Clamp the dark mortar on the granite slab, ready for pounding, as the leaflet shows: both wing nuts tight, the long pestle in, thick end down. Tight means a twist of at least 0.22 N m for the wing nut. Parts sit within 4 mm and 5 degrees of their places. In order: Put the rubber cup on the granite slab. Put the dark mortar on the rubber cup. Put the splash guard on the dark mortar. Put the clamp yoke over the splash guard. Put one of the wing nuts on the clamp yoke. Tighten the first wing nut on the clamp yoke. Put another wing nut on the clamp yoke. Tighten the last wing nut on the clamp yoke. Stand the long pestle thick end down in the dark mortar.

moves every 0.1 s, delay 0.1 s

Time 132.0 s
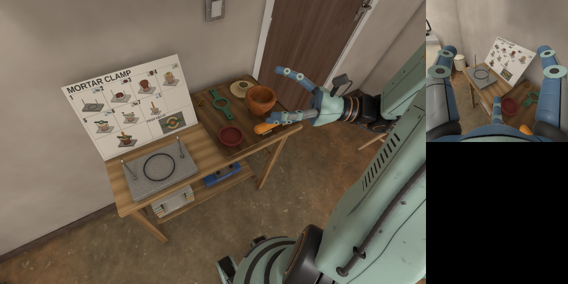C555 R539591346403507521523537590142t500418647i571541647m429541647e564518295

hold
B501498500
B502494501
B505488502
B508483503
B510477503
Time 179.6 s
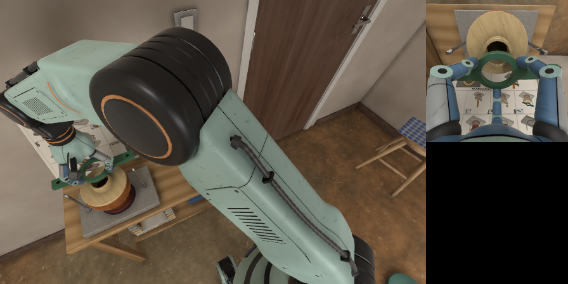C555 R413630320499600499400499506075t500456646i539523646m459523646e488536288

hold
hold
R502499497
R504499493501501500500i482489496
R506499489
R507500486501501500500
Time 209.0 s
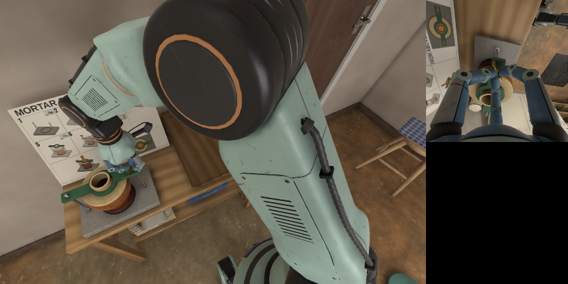C555 R438634324500600500508500400005t500492642i511506643m489503642e502525288

R501502500499554500500t500502499i491495495m508499496
R501502500499558500500t500501500i493496496m506500497
R501502500500560499500t500499500i494497497m505501498
R501502499500559499500t500499501i495497498m504501499
R501502499500558500500t500498501i496498498m503501499
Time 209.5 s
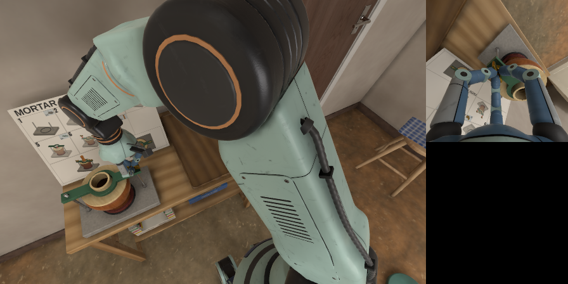C555 R438634324500600500419500441006t500491642i511506643m489503642e502525288

R501502499500560500500m502502499
R500502499499559500500t500498501
R500502499499559500500t500500501i495498498m503501499
R500503499500559500500t500502500i493496497m504500499
R499503499500559500500t500503500i492496497m505500499
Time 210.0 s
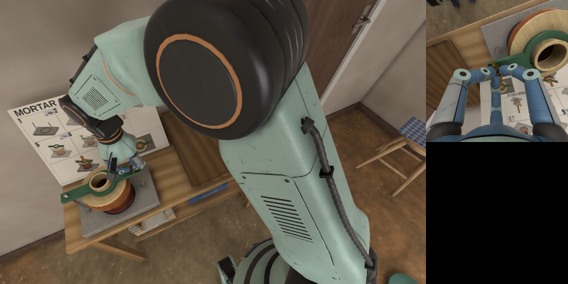C555 R438634324500600500411500546007t500490642i512506643m490503642e502525288

R499503499500559500500
R498503500500560499500t500501500i494496497m504501499
R498503500500560499500t500500501i495497498m501502500
R498503501500558500500t500498501i498499499m499503501
R499503501500559500500t500497501i499500500m498504502
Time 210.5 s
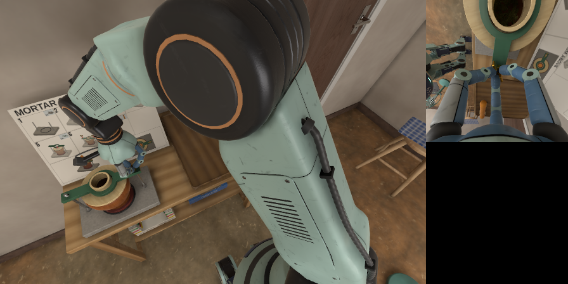C555 R438634324500600500502500600007t500490643i512506644m489503643e502525288

R499504501500560500500i501501500m497505502
R499504501500559500500t500496502i501502501
R499503501500559499500t500498502i499501501m500502501
R499503502500558499500t500501500i496499499m505499498
R500503502500554500500t500504499i495499499
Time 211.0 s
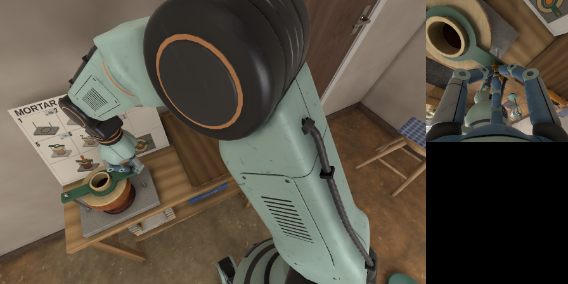C555 R438634324500600500590500543012t500486645i512505644m486507645e502525288

R500503501500550500500t500503499i497500499
R500503501500540499500t500502500i498500500m503500499
R501503501500529499500t500501500i499500500m502500500
R501503501500519500500t500501500m501500500
R501503501500510500500t500499500i501500500m499501500
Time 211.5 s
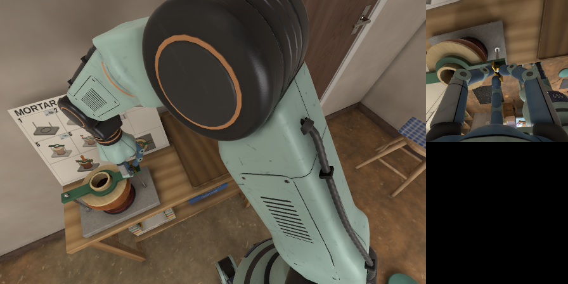C555 R438634324500600500596500471011t500487645i512505644m487506645e502525288

R501503501499502500500t500496500i503501500m497502500
R501503501499494500500t500494500i505503500m495503500
R501502501500483500500t500481500i517511502m485510501
R501501501500471500500t500480501i519513503m483513502
R500500500500458500500t500488501i512508502m484513501
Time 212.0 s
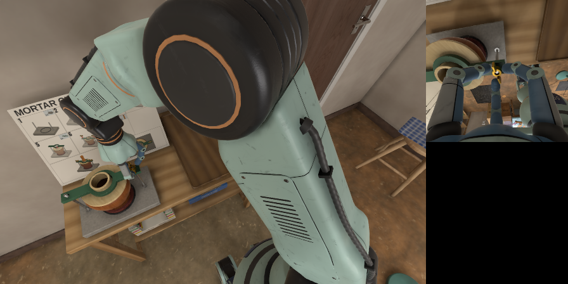C555 R438635324500600500599500485035t500474645i521511645m477510645e502526288

R500500500500448500500t500497501i504503501m493507501
R500500500500442500500m501500501
R500500500500441500500m504497501
R500500500500442501500m504497500
R500500500500442501500
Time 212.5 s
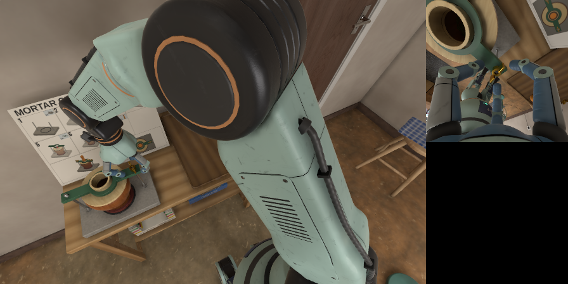C555 R438635324500600500564500577052t500467646i529517646m470518647e501526289

R500500500500443500500
R500500500500442500500
R500500500500442500500
R500500500500442500500
R500500500500442500500
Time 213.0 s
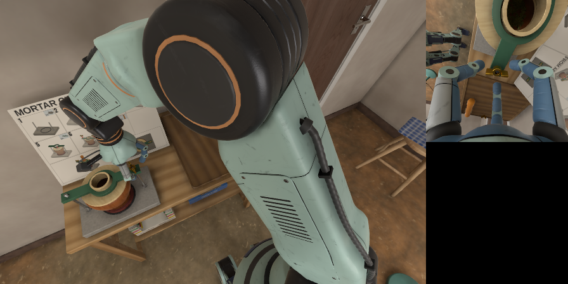C555 R438635324500600500460500592051t500467646i529517646m471517647e502526288

R500500500500443500500
R500500500500442500500
R500500500500442500500
R500500500500442500500
R500500500500442500500
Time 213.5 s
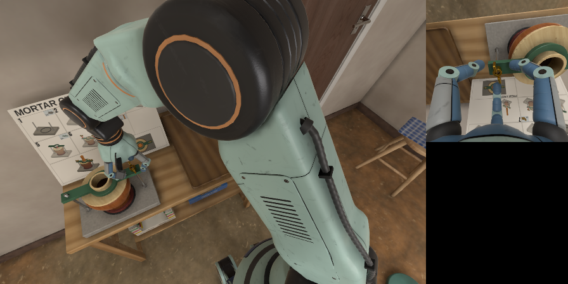C555 R438635324500600500400500505051t500467646i529517646m471517647e502526288

R500500500500443500500
R500500500500442500500
R500500500500441500500
R500500500500443500500
R500500500500447500500
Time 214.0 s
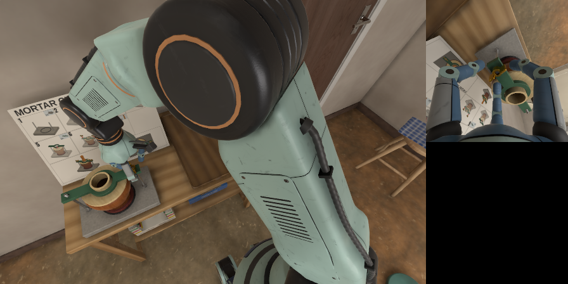C555 R438635324500600500451500413051t500467646i529517646m471517647e502526288

R500500500500453500500t500506500i496498501m505497500
R500500500500463500500t500512500i491495501m510494500
R500500500500473500500t500512500i490494500m510494500
R500500500500486500500t500510500i489494500m510494500
R500500500500495500500t500507497i491494496m509495496
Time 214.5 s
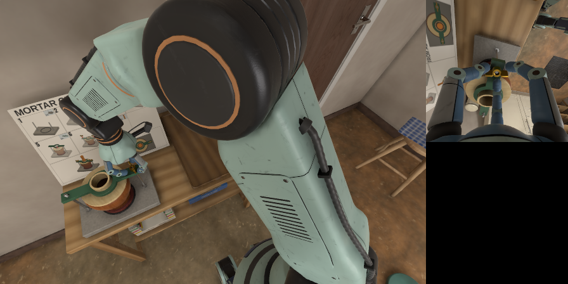C555 R438635324500600500520500402030t500478647i521512647m480512647e502526289

Rt500516493i480488489m520488489
Rt500523488i474485482m526485482
Rt500514493i485492491m517490490
R499501500t500506497i494499498m508494496
R499502500500508500500t500505498i495499498m507494497
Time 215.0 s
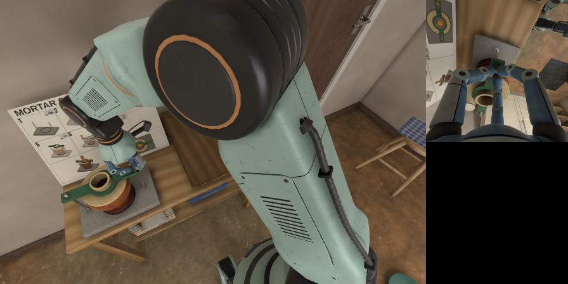C555 R438635324500600500522500402008t500487644i510504642m489508643e501526289

R499502500500521500500t500505498m506494497
R499502500500536500500t500501500i500503501m500497500
R499502500500549500500t500500501m498497500
R499502500500556500500i500503501m499497500
R499502500500558500500t500502499i499503501m500497500
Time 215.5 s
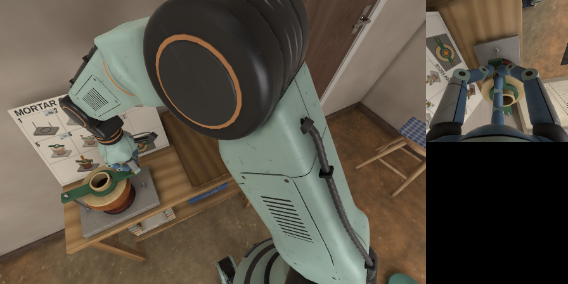C555 R438635324500600500462500407010t500486645i511503642m490509643e502525289

R500502500500560499500
R500502500500559499500t500502499
R499503501500559500500i498502500m501496500
R499503501500558500500
R500503501500559500500
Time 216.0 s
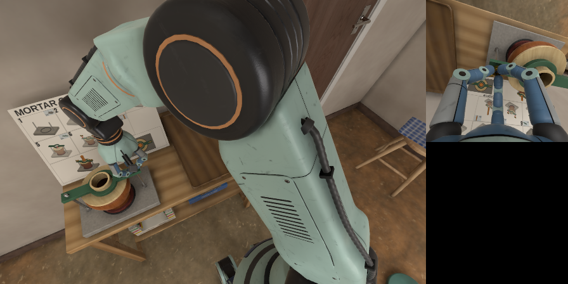C555 R438635324500600500400500493010t500486645i512503643m491509644e502525289

R500503501500559500500i497503500
R500503501499559500500m499497500
R500503501499559500500t500501500i498504501
R500503501500559499500m498498501
R501503501500559499500
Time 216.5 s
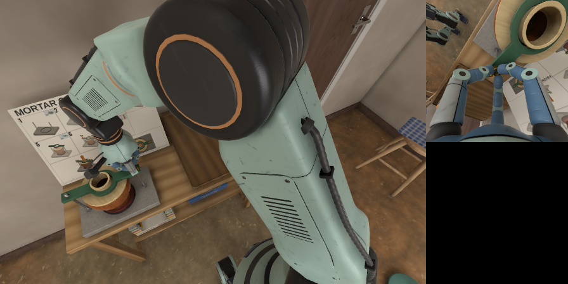C555 R438635324500600500449500586011t500486645i512503643m490508644e502525288

R501503501500559500500t500501500i499505501
R501503501500559500500t500499500i500505501m497499501
R501503500499559500500i500506502
R501503500499559500500t500499501i501506502m496500502
R501503500500559500500i499505501m497499501
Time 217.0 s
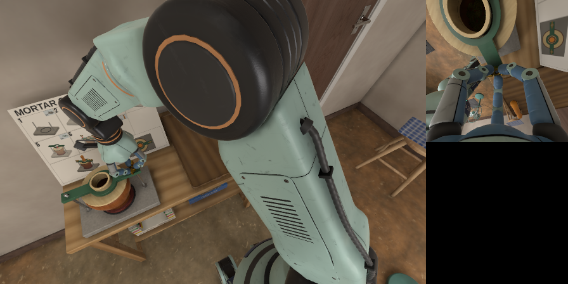C555 R438635324500600500555500584013t500485645i513504644m490509644e502526288

R501503500500559499500t500501500i497502499m499499501
R501502500500557499500i498502500m499499501
R501502500500552500500t500500499
R501501499500544500500t500499500i499503501
R501501500500534500500i500504501m500499500
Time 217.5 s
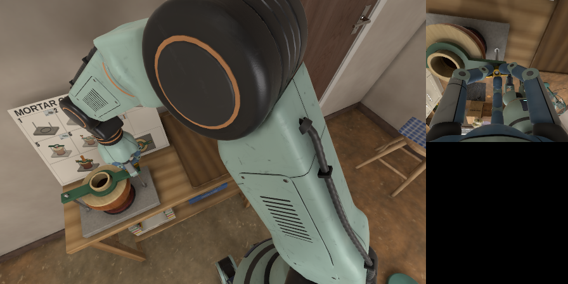C555 R438635324500600500600500496016t500484646i514505645m487509646e502526288

R500501500500523500500i500502500m501500500
R500501500500514500500t500501500i499500500m501500500
Rt500499500i501501500m498501500
R501501499500498500500t500496500i503503500m496502500
R500500499500488500500t500489500i509508500m490505500
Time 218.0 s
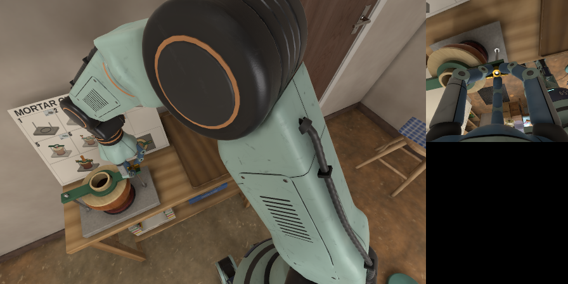C555 R438635324500600500594500466018t500483646i515504645m486510646e502526289

R500500500500476500500t500485500i515513501m487507500
R500500500500463500500i514512501m489505500
R500500500500452500500i507506501
R500500500500445500500i501501501m497501501
R500500500500442500500
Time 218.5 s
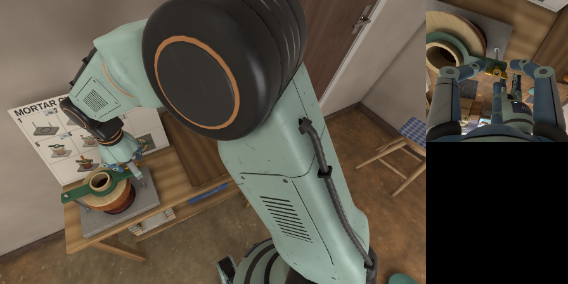C555 R438635324500600500595500531050t500468646i530517646m472516646e501526288

R500500500500442500500
R500500500500442500500i499500500
R500500500500443500500
R500500500500443500500
R500500500499442500500
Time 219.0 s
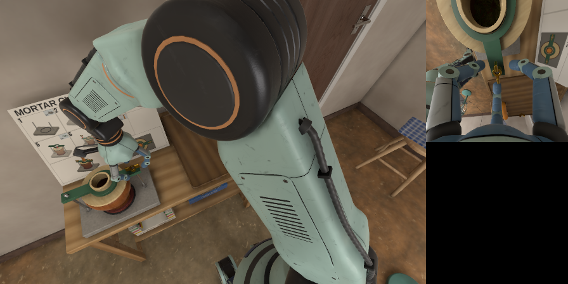C555 R438635324500600501515499599050t500467646i529517647m471517647e501526288

R500500500499442500500
R500500501500442501500
R500500500500442501500
R500500500500442500500
R500500500500442500500
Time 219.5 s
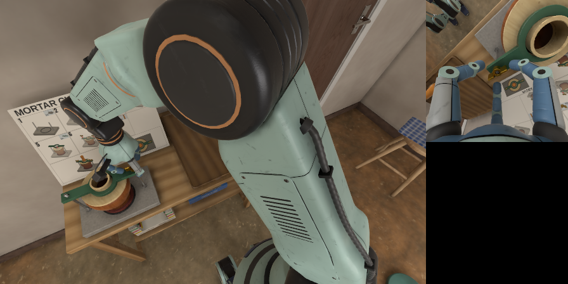C555 R438635324500600500418500557050t500467646i529517647m471517647e502526289

R500500500500442500500
R500500500500443500500
R500500500500442500500
R500501500500442500500
R500501500500441500500
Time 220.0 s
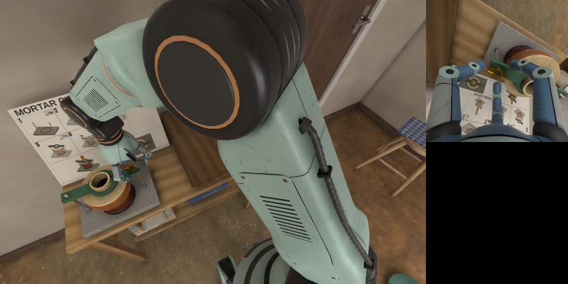C555 R438635324500600500412500452050t500467646i529517647m471517647e502526289

R500500500500442500500
R500500500500445501500
R500500500500449501500
R500500500501457500500t500511501i490494500m511493500
R500500500501467500500
